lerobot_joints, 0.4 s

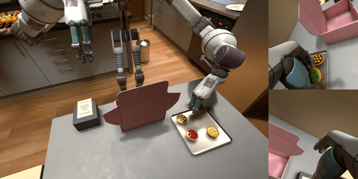R joints 82 43 -43 121 49 -105 53, 674 -165 389, 0 0 -100, 100 0 0, 119, tips 21 -14 152, 30 130 154, 6 130 155. L joints 58 42 -33 85 70 -68 -36, 783 294 79, 4 5 -100, -60 80 2, 50, tips 22 -23 153, 30 -93 154, 6 -93 154. Torso joints 498. Base. Camera 1130 -43 610, -69 5 -72, 13 99 -6
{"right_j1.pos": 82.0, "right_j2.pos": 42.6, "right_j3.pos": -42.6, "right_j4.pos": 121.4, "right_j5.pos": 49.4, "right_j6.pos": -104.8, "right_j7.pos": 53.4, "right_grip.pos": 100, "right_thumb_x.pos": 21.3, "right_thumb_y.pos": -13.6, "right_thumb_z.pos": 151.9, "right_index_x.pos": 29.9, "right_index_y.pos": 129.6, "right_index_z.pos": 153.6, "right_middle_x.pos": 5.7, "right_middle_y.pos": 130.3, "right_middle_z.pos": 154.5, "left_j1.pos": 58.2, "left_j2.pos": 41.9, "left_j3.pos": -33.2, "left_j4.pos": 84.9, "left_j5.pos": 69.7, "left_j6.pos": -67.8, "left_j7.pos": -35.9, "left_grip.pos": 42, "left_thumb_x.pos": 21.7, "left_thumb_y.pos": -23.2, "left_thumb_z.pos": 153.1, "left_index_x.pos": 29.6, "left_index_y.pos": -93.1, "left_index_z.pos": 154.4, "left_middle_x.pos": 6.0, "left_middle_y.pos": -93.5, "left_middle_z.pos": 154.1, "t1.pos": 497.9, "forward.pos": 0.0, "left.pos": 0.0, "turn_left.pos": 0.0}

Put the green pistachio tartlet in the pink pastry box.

{"right_j1.pos": 82.0, "right_j2.pos": 42.7, "right_j3.pos": -42.6, "right_j4.pos": 121.3, "right_j5.pos": 49.4, "right_j6.pos": -104.7, "right_j7.pos": 53.3, "right_grip.pos": 100, "right_thumb_x.pos": 21.2, "right_thumb_y.pos": -13.5, "right_thumb_z.pos": 151.9, "right_index_x.pos": 30.0, "right_index_y.pos": 129.5, "right_index_z.pos": 153.6, "right_middle_x.pos": 5.7, "right_middle_y.pos": 130.2, "right_middle_z.pos": 154.5, "left_j1.pos": 57.4, "left_j2.pos": 45.1, "left_j3.pos": -36.5, "left_j4.pos": 100.0, "left_j5.pos": 68.9, "left_j6.pos": -72.1, "left_j7.pos": -36.0, "left_grip.pos": 29, "left_thumb_x.pos": 22.0, "left_thumb_y.pos": -27.0, "left_thumb_z.pos": 153.4, "left_index_x.pos": 29.5, "left_index_y.pos": -90.7, "left_index_z.pos": 153.9, "left_middle_x.pos": 6.0, "left_middle_y.pos": -91.9, "left_middle_z.pos": 153.7, "t1.pos": 497.6, "forward.pos": 0.0, "left.pos": 0.0, "turn_left.pos": 0.0}
